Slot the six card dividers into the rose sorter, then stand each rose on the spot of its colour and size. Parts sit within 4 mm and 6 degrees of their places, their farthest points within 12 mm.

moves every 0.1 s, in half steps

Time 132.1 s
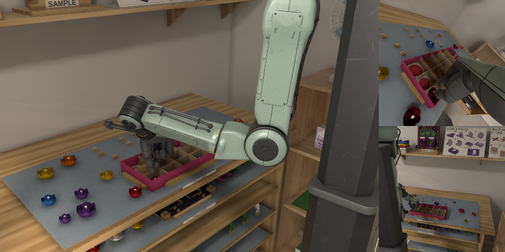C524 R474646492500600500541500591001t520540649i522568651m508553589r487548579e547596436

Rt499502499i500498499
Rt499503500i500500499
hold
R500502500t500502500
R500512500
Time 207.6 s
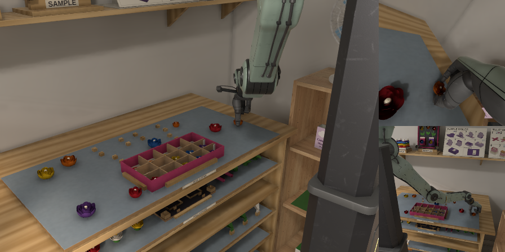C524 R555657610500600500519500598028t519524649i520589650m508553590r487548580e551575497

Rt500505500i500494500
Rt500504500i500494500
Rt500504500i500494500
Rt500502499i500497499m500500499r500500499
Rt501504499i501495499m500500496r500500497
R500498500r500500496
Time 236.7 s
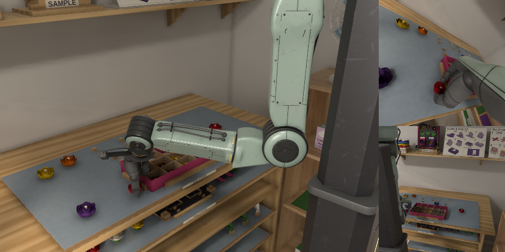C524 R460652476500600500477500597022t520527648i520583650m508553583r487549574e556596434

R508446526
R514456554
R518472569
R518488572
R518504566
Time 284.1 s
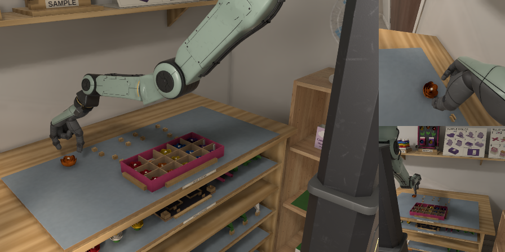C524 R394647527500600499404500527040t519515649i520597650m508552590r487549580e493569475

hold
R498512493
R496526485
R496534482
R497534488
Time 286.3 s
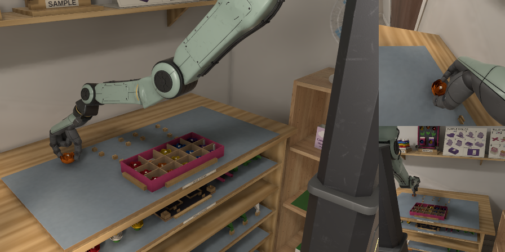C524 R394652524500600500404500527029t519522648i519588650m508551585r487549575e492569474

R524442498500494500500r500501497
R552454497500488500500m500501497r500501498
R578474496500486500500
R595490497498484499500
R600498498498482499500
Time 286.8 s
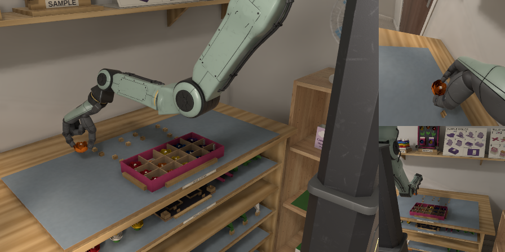C524 R410642523499600500402499517028t519523648i519587650m508553581r487550572e508581468

R601502499498484499500
R601504496500484497500
R601504496500482497500
R602502497498482499500t500505500i501496500m500500499r500501499
R601502499498484499500
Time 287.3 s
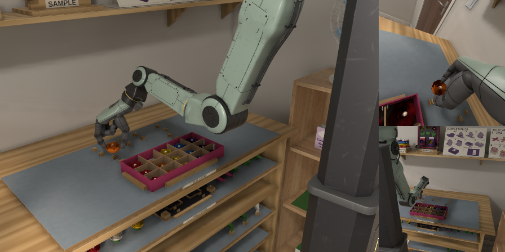C524 R437642522499600501400499501027t520524648i519587650m508553581r487550572e525589462

R600502498498484499500
R595502497498484499500t500505499i501495499
R591504496500484497500
R577510498500486497500
R561516499498490499500
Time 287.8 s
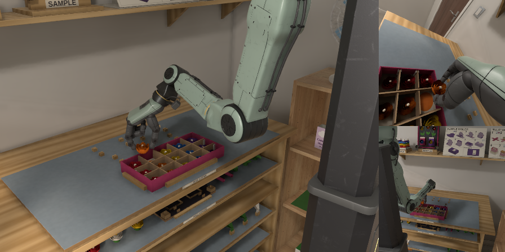C524 R462643521499600501401499487025t519525648i520586650m508553580r487551571e536593457

R540524500498494499500
R520526500
R507518500
R501508498500500497500
R500500500
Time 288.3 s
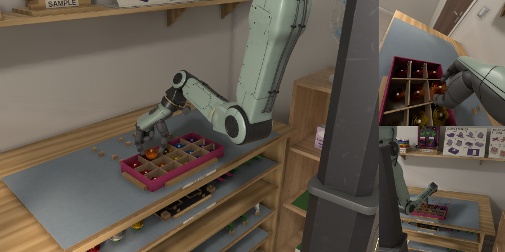C524 R468648521500600500401500485025t519525648i520586650m508553580r487551571e538593455

hold
hold
hold
Rt499495500i499503500
Rt499498501
Rt498493500i499503500
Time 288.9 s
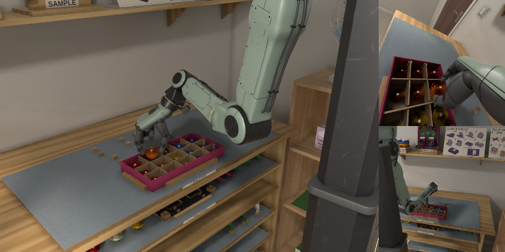C524 R468647521500600500401500485028t519523648i520587650m508553580r487551571e538593456

Rt498493500i500503500
Rt499493500i501503500
Rt499495500i501503500
Ri501503500
Rt499497500i501503500
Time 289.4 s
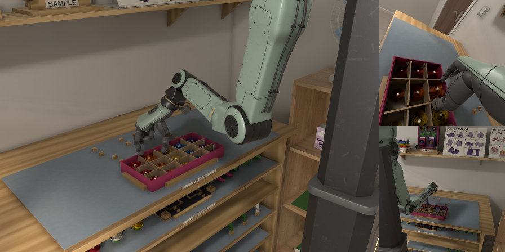C524 R468647521500600500401500485039t517515648i520592650m508553580r487551571e538593456

Ri501503500
Ri501503500
Rt500498500i501503500
Ri501503500
R502498501t503503500i498500500m500500510r500498509
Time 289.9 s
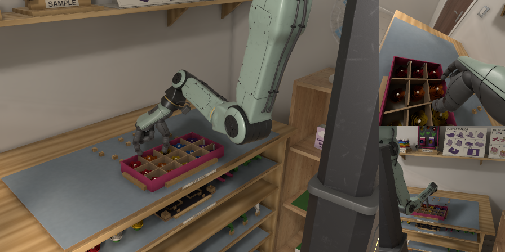C524 R468647521500600500401500485044t516512648i522597650m508553580r487551571e538593456

R506482509500504500500t503505500i498497500m500500509r500498508
R513466520500510500500t503512500i499489500m500500505r500499504
R527462538500518500500t501502500i499500500m500500502r500500502
R539464555500526500500
R546468565500532500500
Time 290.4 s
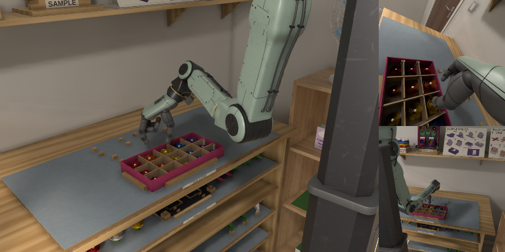C524 R473640529500600500400500498036t519518648i520594650m508552589r487549579e539593457

R549474567500534500500
R546476562500530500500
R537480553500526500500
R527484543501520498500
R521488531501514498500
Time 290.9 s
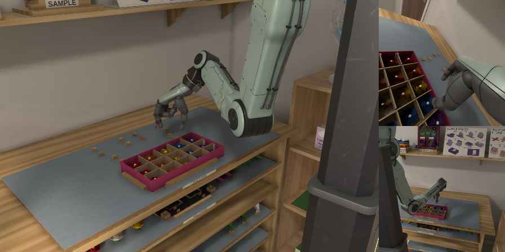C524 R485633545499600500403500524038t519517648i519595650m508552589r487549580e541592462

R512494517501508498500
hold
hold
hold
hold
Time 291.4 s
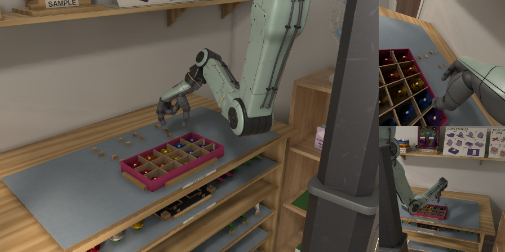C524 R486633547500600500404500528038t519517648i519596650m508552589r487549580e541592463

R485506484t500501500i500498500
R471512465t500505500i500495500
R457518447t500508500i500492500
R446520439t500510500i500490500
R440524430t500510500i501489500
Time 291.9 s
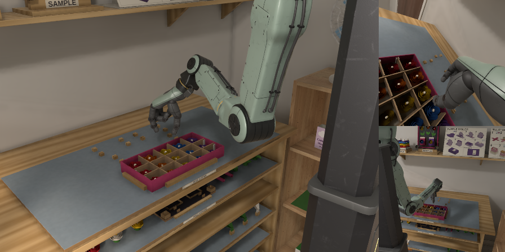C524 R477636537500600500404500528027t519524648i519588650m508552589r487549580e540593455

R437526427t500509500i501489500
R436526426t500509500i501489500
R439526428t500509500i500496500
R446522436t500503500i500496500
R453518447t500503500
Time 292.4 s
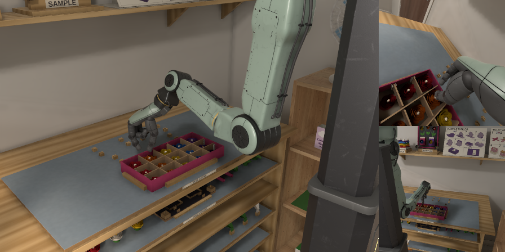C524 R460643518501600500404501528008t519537649i521576650m508552589r487549580e541595445

R464516458i500497499
R473512469t501511497i502489497m500500497r500500497
R486506485t500501500i500500501m500501500r500499500
R496500495t500505499i500497500m500500499r500500499
R500500500499500502500t499496502i499506502m500500502r500500502
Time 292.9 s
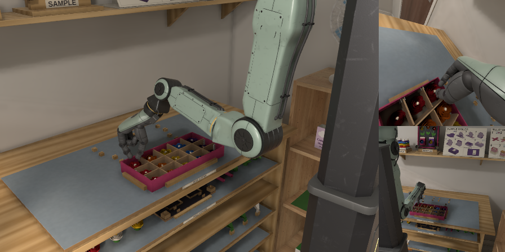C524 R454646511500600500404500528001t520542648i521570650m508553588r487548579e542595443

Rt500497501r500500501
Rr500500501
R500506500i500501500
R500514500
R500520500
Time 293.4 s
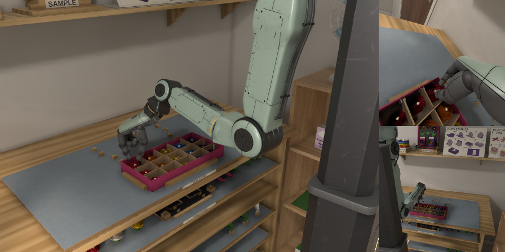C524 R454647511500600500404500528005t520539649i521573650m508552590r487548580e542595443

R500520500
R502518501
R503514500
R501508498
R502506497
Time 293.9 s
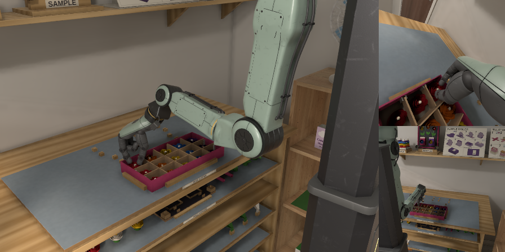C524 R454651511500600500404500528006t520538649i521574650m508552590r487548580e542595443

R505506496
R505504496
R505504496
R502502497t500501500
R501496498
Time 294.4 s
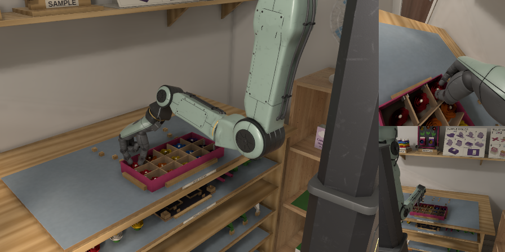C524 R455651510500600500404500528006t520538649i521574650m508552590r487548580e543595442

R500486500
R500472500
R500460503
R505452514
R506452525
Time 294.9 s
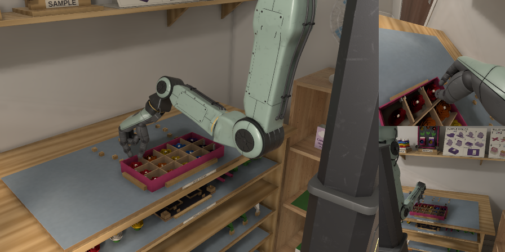C524 R456643511500600500404500528005t520539649i521574650m508552590r487548580e542595443

R507470530
R507490530
R505500516
hold
R500500500
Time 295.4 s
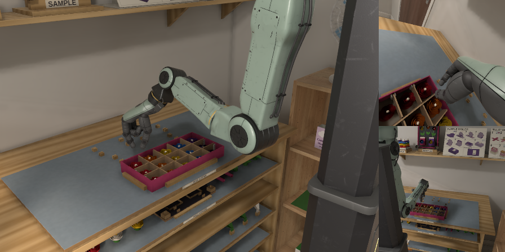C524 R457639517500600500404500528005t520539649i521574650m508552590r487548580e540595446

R500500500
R502502501
R510508507
R520516513
R528522516
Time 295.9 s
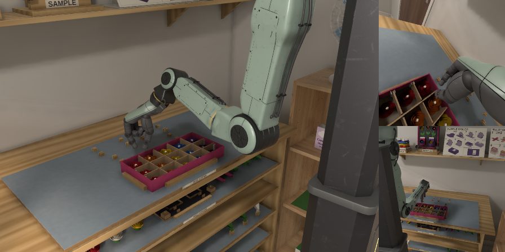C524 R459641518500600500404500528005t520539649i521574650m508552590r487548580e541595446

R531524519
R527520518
R520516513
R511510506
hold
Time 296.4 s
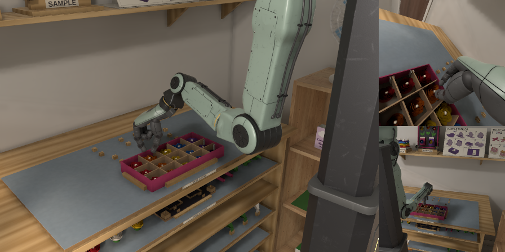C524 R465646522500600500404500528005t520539649i521574650m508552590r487548580e542595446

hold
hold
R500506500
R500514500
R500518500
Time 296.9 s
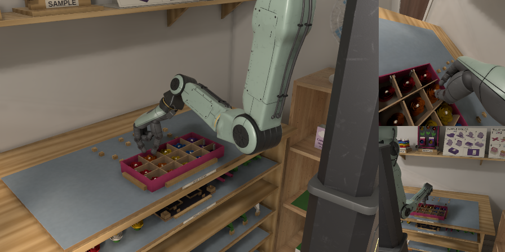C524 R466647522500600500404500528005t520539649i521574650m508552590r487548580e542595446

R500520500
R500518500
R500516500
R503508500
R507506498
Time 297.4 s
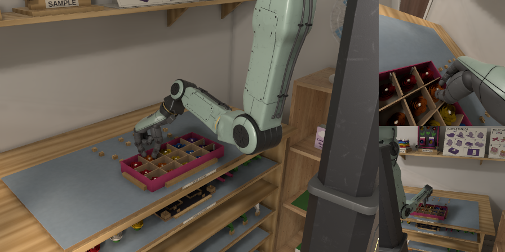C524 R466651522500600500404500528006t519538649i521574650m508552590r487548580e542595446

R510506497
R510504497
R507504498
R504502498
R501496498
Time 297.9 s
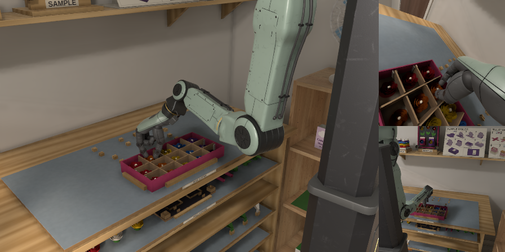C524 R467651522499600500404499528006t520539649i521574650m508552590r487548580e543595445

R500486500
R500472500
R500460503
R503452512
R506452525
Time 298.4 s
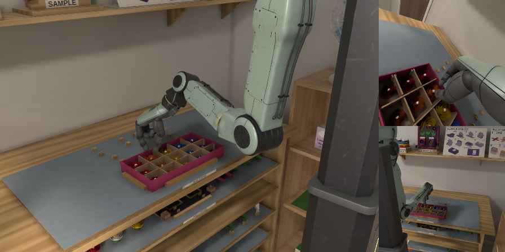C524 R468643523500600500404500528005t520539649i521574650m508552590r487548580e542595446

R509470532
R507490530
R504500518
hold
hold
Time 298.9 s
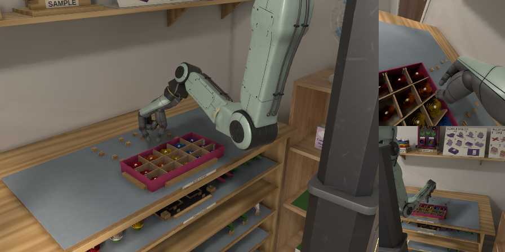C524 R469639528500600500404500528005t520539649i521574650m508552590r487548580e541594450

hold
hold
R515502514
R531506529
R545510539
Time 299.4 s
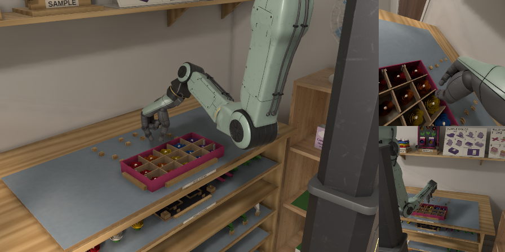C524 R472640531500600500404500528005t520539649i521574650m508552590r487548580e541594452

R555510547
R564512554
R568512559
R570514560
R566514555
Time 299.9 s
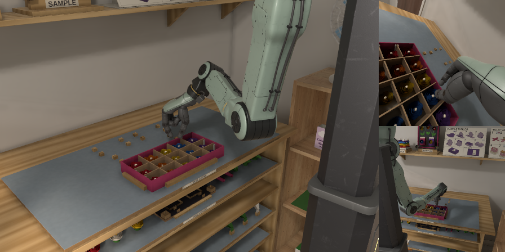C524 R490643546499600500404499527005t520539649i521574650m508552590r487548580e542592460

R558510549
R549508542
R539508532
R527506523
R513502512
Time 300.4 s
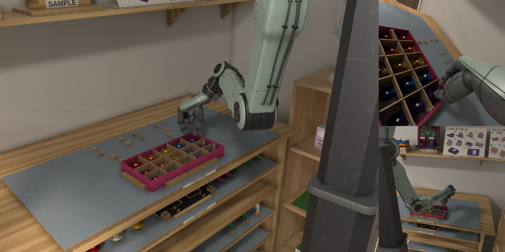C524 R502646557499600500404500528005t520539649i521574650m508552590r487548580e545590468

hold
hold
hold
hold
R500508500
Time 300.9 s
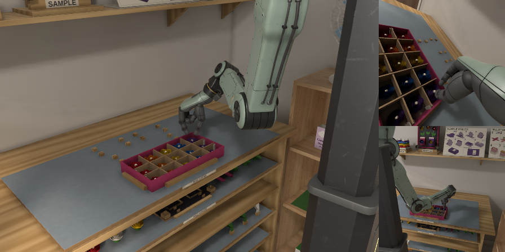C524 R503646557500600500404500528005t520539649i521574650m508552590r487548580e545590469

R500514500
R500518500
R500520500
R500518500
R501514498
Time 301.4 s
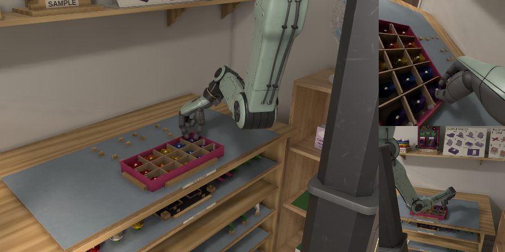C524 R503651557500600500404500528005t520539649i521574650m508552590r487548580e545590469

R500510497
R500508493
R500506493
R500504493
hold
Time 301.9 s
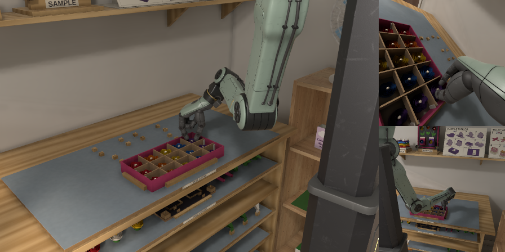C524 R503651556500600500404500528006t519538649i521575650m508552590r487548580e545590468

hold
R501496498i500498499
R500486500
R499472502i500499500
R500460503i500501501
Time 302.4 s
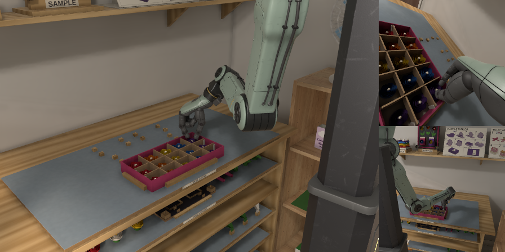C524 R503648556500600500404500528005t519539649i521573650m508552590r487548580e545590467

R503452512
R506452525
R509470532
R508490529
R505498516
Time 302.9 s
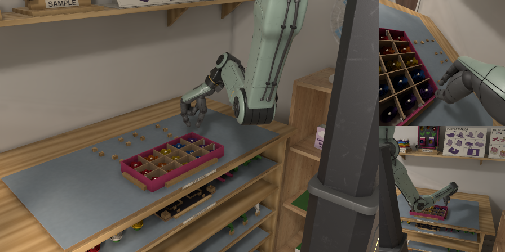C524 R504639562500600500404500528005t519539649i521574651m508552590r487548580e545588473

R501500506
R500500500
hold
R497498498t500499500
R484494488t500496500i499504500
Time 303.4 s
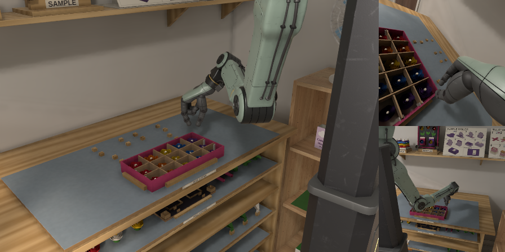C524 R504639562500600500404500528005t519539649i521574651m508552590r487548580e545588474

R469490474t500492500i499507500
R455486461t500490500i498510500
R448482453t500489500i499511500
R448480456t500489500i499511500
R452484461500500500500t500489500i500511500
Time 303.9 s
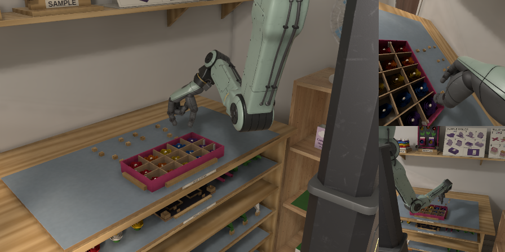C524 R493635552500600500404500528026t519525649i520587651m508552590r487548580e542591466

R461486468t500491500i500508499
R471490475
R484494488
R495498496i500501500
hold
